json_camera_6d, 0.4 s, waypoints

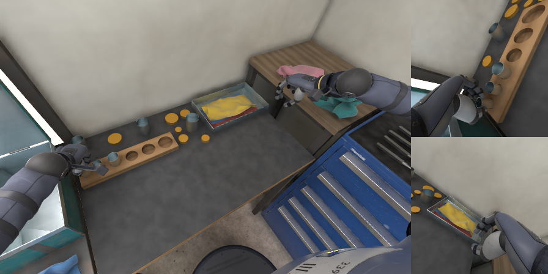R 276 -132 692, -18 44 88, -48 -82 31, 23, tips 15 28 125, 24 66 126, 6 65 125, -10 40 66, -21 39 60. L -402 101 637, -32 59 74, 9 80 -59, 16, tips 14 -30 124, 24 -60 125, 6 -61 126, -10 -43 56, -22 -42 51. Base. Camera 665, 8 -60 -80
{"right": {"position": [0.276, -0.132, 0.692], "rotation": [-0.860, 0.365, -0.358, -0.478, -0.823, 0.309], "gripper": 0.023, "thumb": [0.015, 0.028, 0.125], "index": [0.024, 0.066, 0.126], "middle": [0.006, 0.065, 0.125], "ring": [-0.010, 0.040, 0.066], "little": [-0.021, 0.039, 0.060]}, "left": {"position": [-0.402, 0.101, 0.637], "rotation": [0.943, 0.119, 0.311, 0.094, 0.801, -0.591], "gripper": 0.016, "thumb": [0.014, -0.030, 0.124], "index": [0.024, -0.060, 0.125], "middle": [0.006, -0.061, 0.126], "ring": [-0.010, -0.043, 0.056], "little": [-0.022, -0.042, 0.051]}, "base": [0.000, 0.000, 0.000]}

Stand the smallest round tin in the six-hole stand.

{"right": {"position": [0.275, -0.132, 0.692], "rotation": [-0.859, 0.365, -0.359, -0.478, -0.823, 0.307], "gripper": 0.023, "thumb": [0.015, 0.027, 0.124], "index": [0.024, 0.066, 0.126], "middle": [0.006, 0.065, 0.125], "ring": [-0.010, 0.040, 0.066], "little": [-0.021, 0.039, 0.060]}, "left": {"position": [-0.402, 0.107, 0.645], "rotation": [0.943, 0.119, 0.311, 0.094, 0.801, -0.591], "gripper": 0.001, "thumb": [0.015, -0.047, 0.119], "index": [0.022, -0.051, 0.123], "middle": [0.006, -0.053, 0.122], "ring": [-0.011, -0.042, 0.056], "little": [-0.021, -0.041, 0.051]}, "base": [0.000, 0.000, 0.000]}
